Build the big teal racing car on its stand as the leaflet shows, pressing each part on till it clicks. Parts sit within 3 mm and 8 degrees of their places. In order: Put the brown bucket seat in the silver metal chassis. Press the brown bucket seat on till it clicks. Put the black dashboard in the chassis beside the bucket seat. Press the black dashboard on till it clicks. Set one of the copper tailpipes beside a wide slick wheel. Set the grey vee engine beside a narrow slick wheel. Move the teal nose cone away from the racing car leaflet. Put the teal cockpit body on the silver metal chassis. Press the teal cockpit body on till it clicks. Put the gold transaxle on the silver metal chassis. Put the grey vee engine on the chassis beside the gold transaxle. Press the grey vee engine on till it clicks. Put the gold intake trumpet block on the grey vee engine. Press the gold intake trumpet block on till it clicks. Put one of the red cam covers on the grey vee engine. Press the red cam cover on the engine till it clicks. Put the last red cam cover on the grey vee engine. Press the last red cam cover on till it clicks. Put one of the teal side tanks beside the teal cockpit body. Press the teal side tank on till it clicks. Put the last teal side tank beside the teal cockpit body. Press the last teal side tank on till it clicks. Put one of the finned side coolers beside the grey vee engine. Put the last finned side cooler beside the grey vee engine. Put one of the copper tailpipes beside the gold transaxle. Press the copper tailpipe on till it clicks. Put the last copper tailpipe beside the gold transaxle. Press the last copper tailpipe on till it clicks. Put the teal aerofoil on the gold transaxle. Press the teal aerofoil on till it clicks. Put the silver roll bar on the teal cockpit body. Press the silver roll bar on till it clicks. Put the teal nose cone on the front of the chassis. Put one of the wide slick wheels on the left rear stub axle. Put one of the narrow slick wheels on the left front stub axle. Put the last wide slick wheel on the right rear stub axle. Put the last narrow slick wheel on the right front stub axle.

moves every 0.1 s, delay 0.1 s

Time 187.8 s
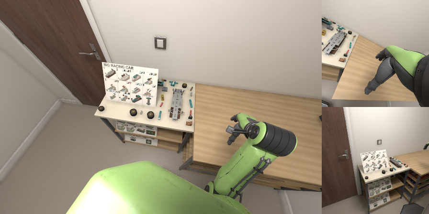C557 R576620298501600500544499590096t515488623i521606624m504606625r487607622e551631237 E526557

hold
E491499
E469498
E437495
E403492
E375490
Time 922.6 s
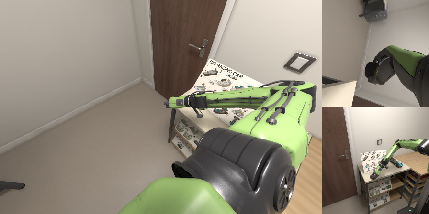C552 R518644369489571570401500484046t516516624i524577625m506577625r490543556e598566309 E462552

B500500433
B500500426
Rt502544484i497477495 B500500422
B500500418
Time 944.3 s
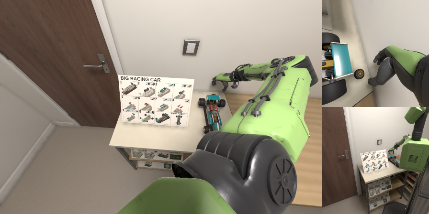C552 R600640402520597517437500577057t515511624i523583626m506583625r490540567e591553319 E462552

R500499500
R500500500
R499505500e500505500
R499513500e500513500
R500520500e500520500
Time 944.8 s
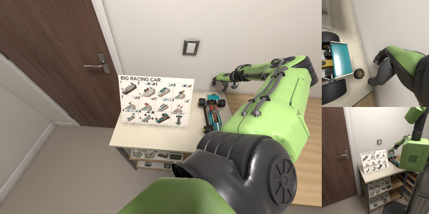C552 R599640402520597517437499577057t515511624i523583626m506583625r490540567e591554319 E462552

R501522500e500522500
R501519500e500520500
R500511500e500512500
hold
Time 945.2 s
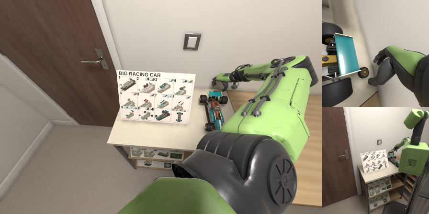C552 R600640402520597517437499577057t515511624i523583626m506583625r490540567e591554319 E462552

hold
hold
hold
R499498502
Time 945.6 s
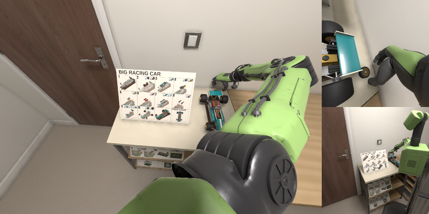C552 R600640402520597517437499577057t515511624i523583626m506583625r490540567e591553319 E462552

R499496503499500500500
R499496502
R499498501
hold
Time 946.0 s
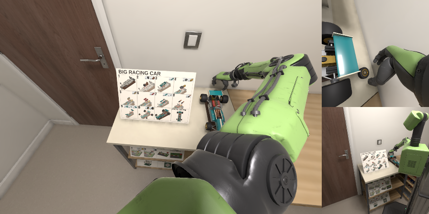C552 R599638403520597516437500577057t515511624i523583626m506583625r490540567e591552320 E462552

hold
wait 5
R500502500
R500508500e500508500
R500517500e500517500
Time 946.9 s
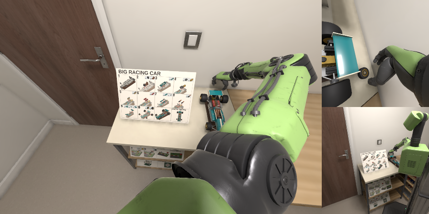C552 R599638403520597516437500577057t515511624i523583626m506583625r490540567e591552320 E462552

R500524500e500523499
R500527500e501525499
R500525501e500524500
R500520500e499522501
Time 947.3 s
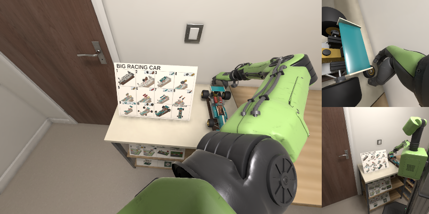C552 R599639403520597516437500578057t515511624i523583626m506583625r490540567e591552320 E462552

R500512500e499514501
hold
R499500500
hold
